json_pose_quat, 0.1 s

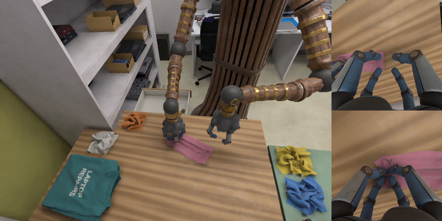R 659 86 800, 1 0 -100, 53 85 1, 16, tips 0 -16 179, 19 -1 179, 0 19 179, -20 0 179. L 527 318 929, 0 0 -100, -82 57 0, 50, tips 0 35 179, 35 0 179, 0 -34 179, -35 0 179. Base. Camera 1010 542 1699, -38 -55 -74, -74 66 -11
{"right": {"position": [0.659, 0.086, 0.800], "rotation": [0.003, 0.277, 0.961, 0.003], "gripper": 0.016, "thumb": [0.000, -0.016, 0.179], "index": [0.019, -0.001, 0.179], "middle": [0.000, 0.019, 0.179], "ring": [-0.020, 0.000, 0.179]}, "left": {"position": [0.527, 0.318, 0.929], "rotation": [0.000, -0.462, 0.887, 0.002], "gripper": 0.050, "thumb": [0.000, 0.035, 0.179], "index": [0.035, 0.000, 0.179], "middle": [0.000, -0.034, 0.179], "ring": [-0.035, 0.000, 0.179]}, "base": [0.000, 0.000, 0.000]}

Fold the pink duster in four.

{"right": {"position": [0.657, 0.085, 0.796], "rotation": [0.002, 0.278, 0.961, 0.001], "gripper": 0.000, "thumb": [0.000, -0.011, 0.179], "index": [0.014, 0.000, 0.179], "middle": [0.000, 0.013, 0.179], "ring": [-0.016, 0.000, 0.179]}, "left": {"position": [0.527, 0.317, 0.929]}}
